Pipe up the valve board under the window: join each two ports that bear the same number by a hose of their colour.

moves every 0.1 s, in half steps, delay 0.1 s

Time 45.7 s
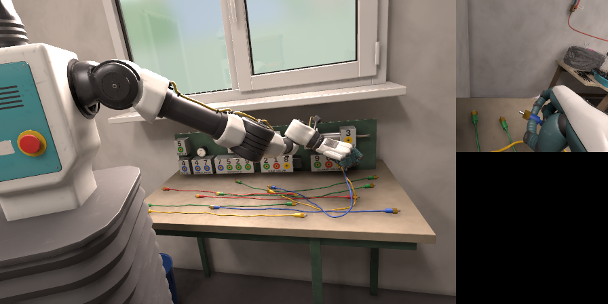C516 R591592472544589511568475431000t519539605i518561608m507546561r490544554l478542549e505541418

B486519564
B488516554
B491512541
B495508527
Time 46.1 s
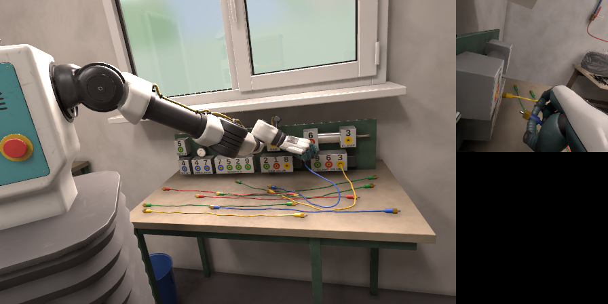C516 R565592499541589519580475445000t519539605i518561608m506545562r489544555l478543550e490541431

B498504513
hold
hold
hold
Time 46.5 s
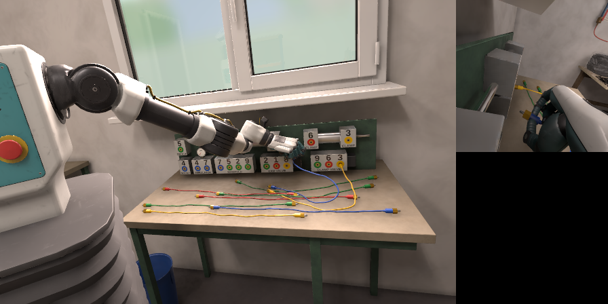C516 R557592506540589521582475449000t519539605i518561608m506545562r489544555l478543550e486541434

hold
hold
R470492491506514494500
R442492489512526491500
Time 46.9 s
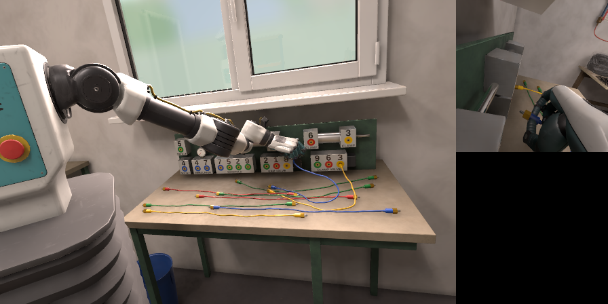C516 R557592506540589521582475449000t519539605i518561608m506545562r489544555l478543550e486541434

R404502500518528491500t502512493i503487493m500500501r500499501l500499501
R381512513522522497500t502515491i503484491
R367522524522512505500t503518488i504482488
R366526532520504511500t503520486i502479485
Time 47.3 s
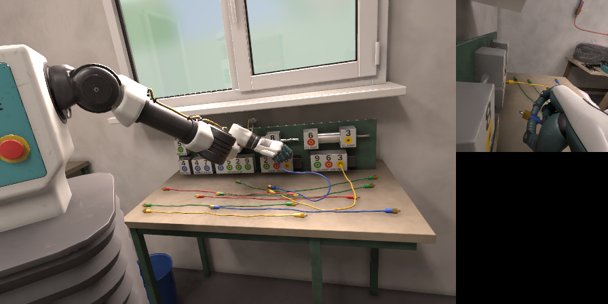C516 R545592506547585523573477436000t519539605i519561608m506545562r489543556l478542551e481547433

R368528536517498517500t504522483i502477483
R370528538515492519500t505524482i506476483
R372524538513488521500t504521486i505479486r500501499l501501499
R372522538511484523500t503517489i504482489m500501498r500501498l500501498
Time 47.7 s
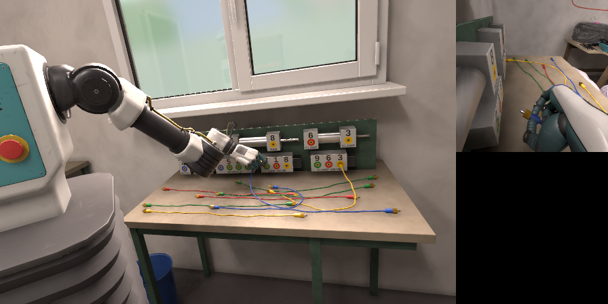C516 R516599513540585534573493432000t519540604i518561607m506545563r489543556l478542551e471555434

R372518536509482526500t501513492i503486492
R372516534507478526500t501510495i502489494
R370514534507476526500m500500501l501500501
R372510534507474526500
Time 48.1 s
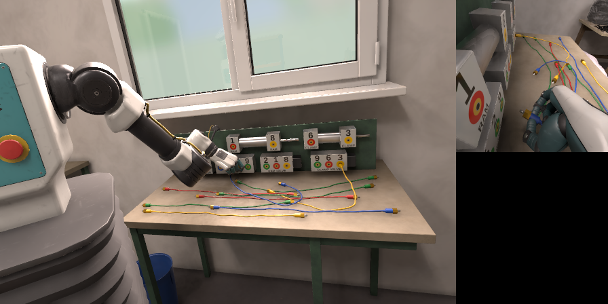C516 R490603521521588543580509441000t519540604i519562607m506546561r490544554l477543549e460561435

R372506534507472526500
R370504534507470526500m500499501r500500501
R369504530507470528500
R373502524505470526500
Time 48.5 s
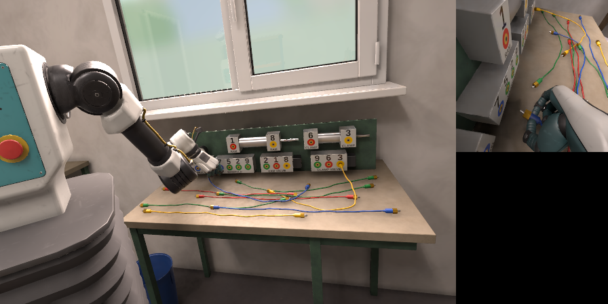C516 R464606529497587548587526458000t519539604i518562607m506546562r490544555l478543550e449565436

R393502515505476522500
R420502508503482516500
R458500502502490510500
hold
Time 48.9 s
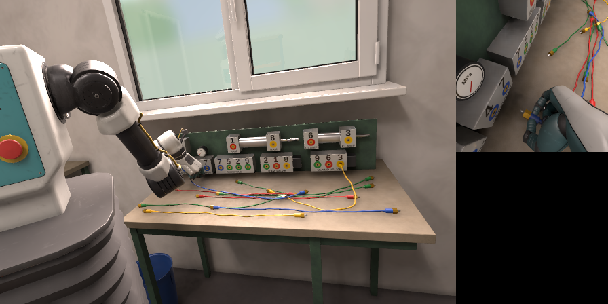C516 R442607533476584549587540473000t519539604i518562607m506545563r490544556l478543550e440567437

R498496498
hold
hold
R500496498
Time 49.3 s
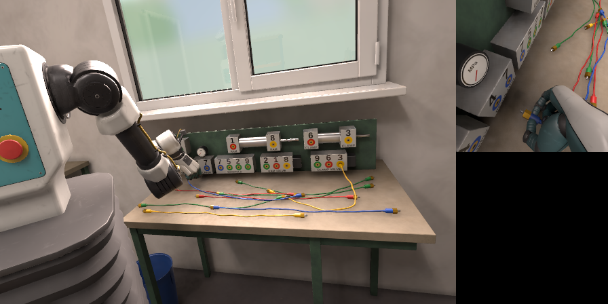C516 R440607533474584548587542475000t519539604i518562607m506545563r490544556l478543550e439567437

hold
R504496498
hold
hold
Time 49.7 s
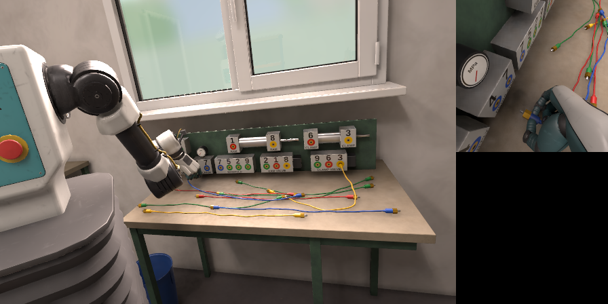C516 R440607533474584548587542475000t519539604i518562607m506545563r490544556l478543550e439567437

hold
R502496510500496500500
R505496520502492500500
R507494528502488498500
R507494526502488498500
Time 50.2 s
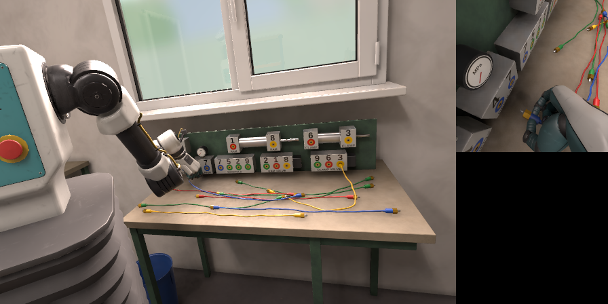C516 R441607534473584548588542476000t519539604i518562607m506545563r490544556l478543550e440567438

R507492528504488498500
R507494526504490500500
R505494522
R503496514
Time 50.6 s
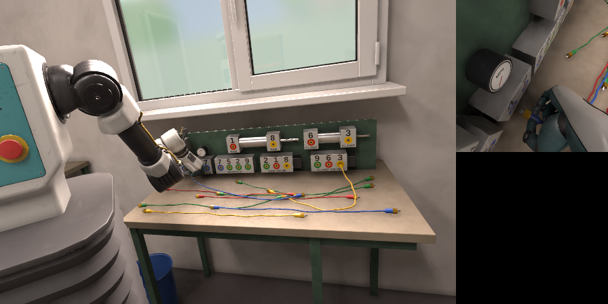C516 R442606541469583547590542485000t519539604i518562607m506545563r490544556l478543550e440565441

R501496512
R502496510
R502496506
Rt502512494i503487493
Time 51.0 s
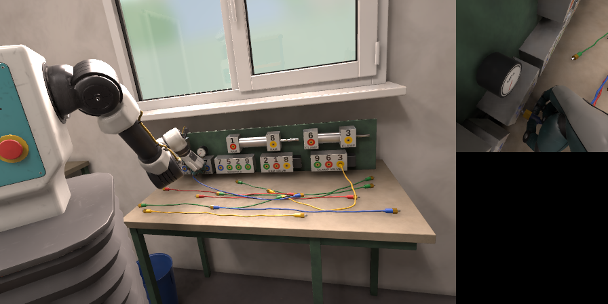C516 R443607544469583547590542486000t519539604i518562607m506545563r490544556l478543550e439563444

R500494502t502514492i503484491l500499501
Rt503517490i504482489
Rt503519487i502479486
R498490506500502500500t504523483i503476482
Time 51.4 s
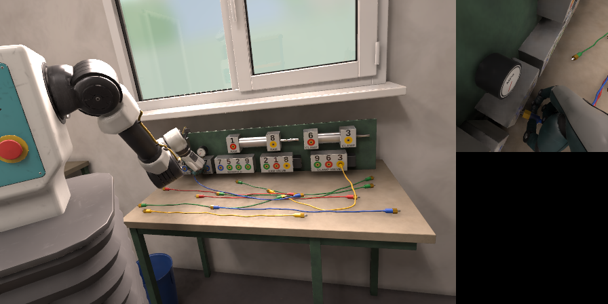C516 R443607544469583547590542485000t519540604i521562608m506545563r490544556l478542551e439563444

R500492510496508500500t505524482i506475482l501500500
R501490514494512502500
R501490518494514502500
R503488518496514502500t505523483
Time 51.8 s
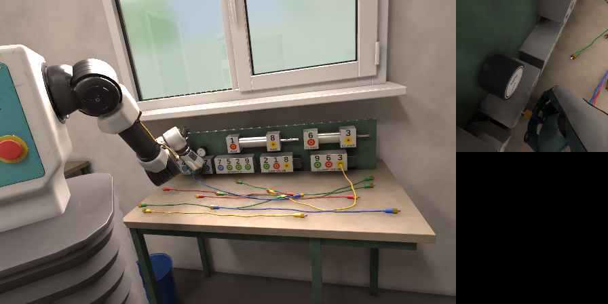C516 R443606545470584546589542482000t518540604i518561607m506545563r490544556l478542551e437561447

R505488520496512500500
R505488522498510500500
R505490522498510500500
R503490520498508500500
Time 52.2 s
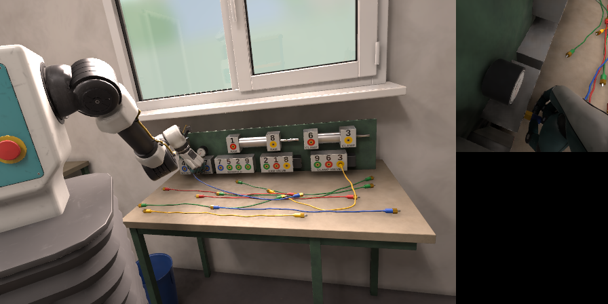C516 R443606546473585545586542472000t516540604i518562607m506545563r490544556l478542551e434558451

R503488520
R505488522500502500500
R505486524
hold
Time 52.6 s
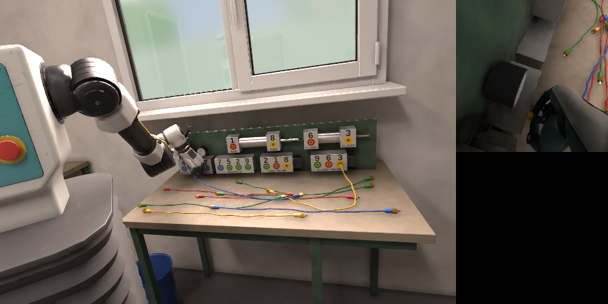C516 R444606547475586544585542467000t514541604i518562607m506545563r490544556l478542551e433556454

hold
R505490518506492498500
R503490512510486498500
R504492508512482497500
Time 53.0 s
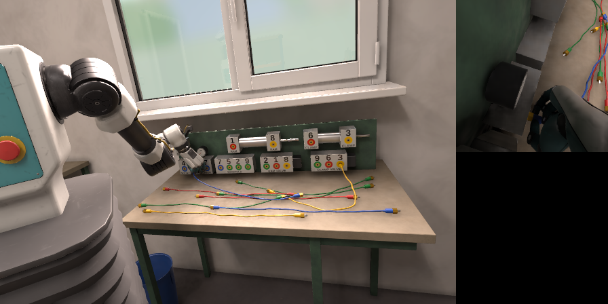C516 R444606547475586545585542467000t514541604i518562607m506545563r490544556l478542551e433556454

R504494504512480497500
R502494500510480496500
R502496498510480496500
R502494498
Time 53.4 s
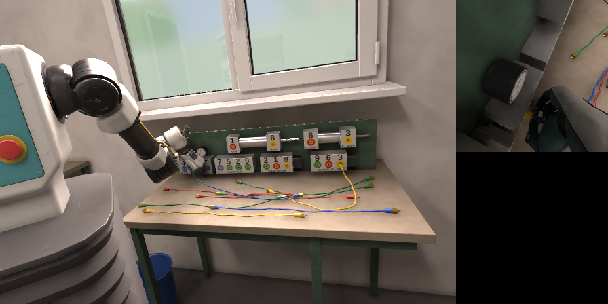C516 R444606546471583547588542480000t516540604i518561607m506545563r490544556l478542551e437560448

hold
hold
R500496496500498500500
R500496492
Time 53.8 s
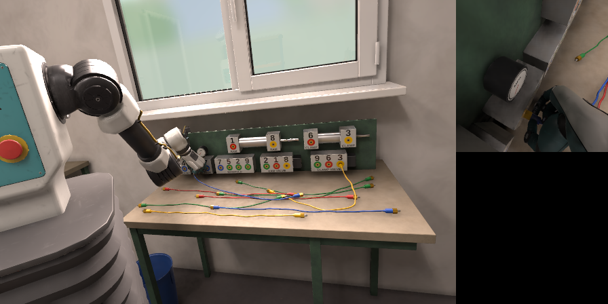C516 R444606546469582548590542486000t518540604i518561607m506545563r490544556l478542551e439562446

R500496492500498500500
Rt503523482
hold
hold
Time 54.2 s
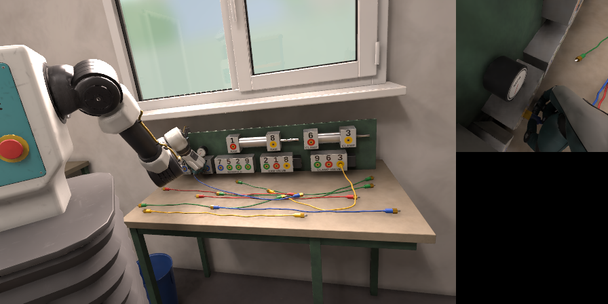C516 R444606546469582547590542487000t518540604i518561607m506545563r490544556l478542551e439562445

R498494496
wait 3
Rt501515490i503483490
Rt500503499i500496499
Rt500498500i499501500
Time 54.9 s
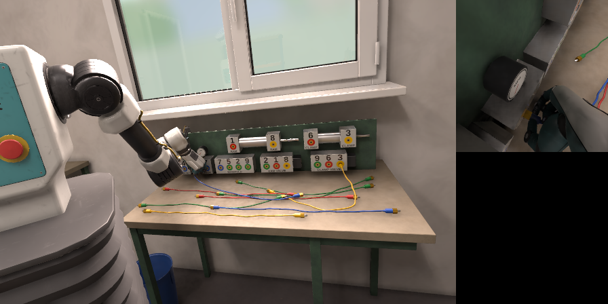C516 R444606546469582547590542486000t518540604i519562607m506545563r490544556l478542551e439562445

Rt500496501i498503499
R498498498t500492500i499506499m500499502r500499501l500499501
Rt499488502i499506499m500499506r500500503
Rt499491502i499504500m500498507r500499504l501498505
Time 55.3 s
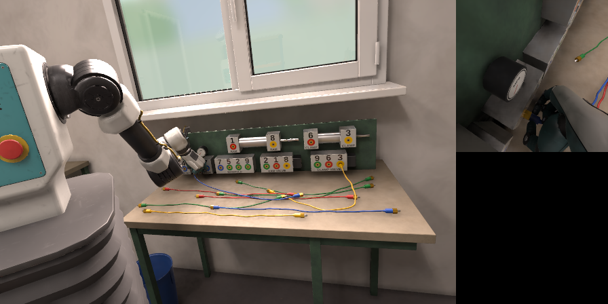C516 R444606546469582547590542487003t518537605i518565608m506545563r490544556l478542551e439562445

Rt499495501i500499501m500499507r500496505l501499504
R500492496t500499500m500500505r500498506
R498486490502498500500i500498500m500501504r500500504l500500502
R499476482502498502500r500501503
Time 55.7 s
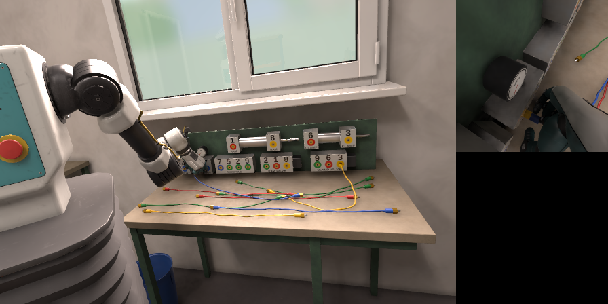C516 R444606546469582547590542487014t517527607i517568608m506543572r490540562l478540556e439562445

R503468472r500500502l500500502
R516466461498502498500
R534474445492506494500l501500502
R555486432488514491500
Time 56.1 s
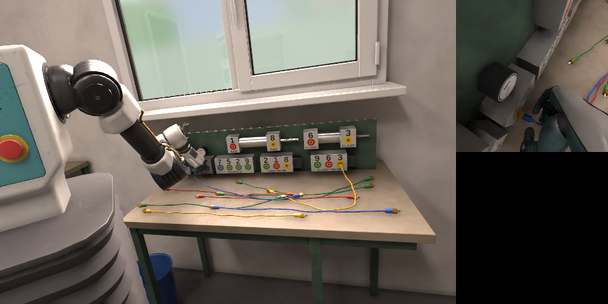C516 R445601541468582547590542487014t517527607i517567608m506544574r490541565l478540558e444564441

R577492427487526487500
R593496430489536483500
R607494445493542480500
R614494459497548480500
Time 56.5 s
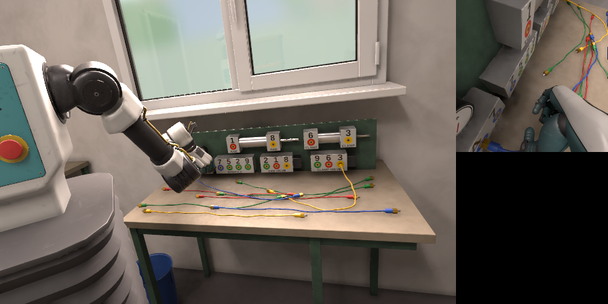C516 R456600529479587545590535474014t517527607i517567608m506544574r490541566l479540559e455564435

R619494473501550480500
R621494477501550482500
R621496479499548482500
R617500473495546484500
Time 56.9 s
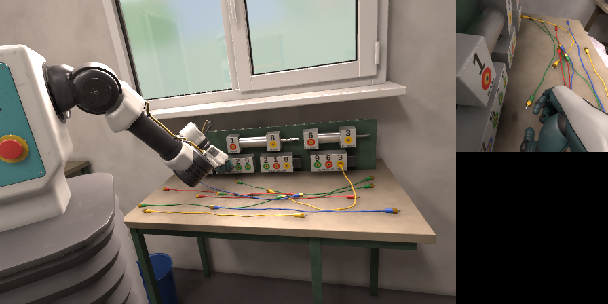C516 R483600522508589546579522443014t517527607i517567608m506544574r490541566l479540559e464559435

R614508463489546487500
R608516453482544491500
R599526438478542497500
R581530431476536503500
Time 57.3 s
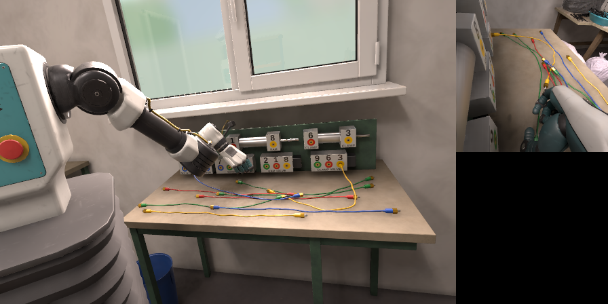C516 R507602515529590533559511420014t517527607i517567608m506544574r490541566l479540559e468554439

R561526435478530505500
R536516452484520505500
R515506473
hold
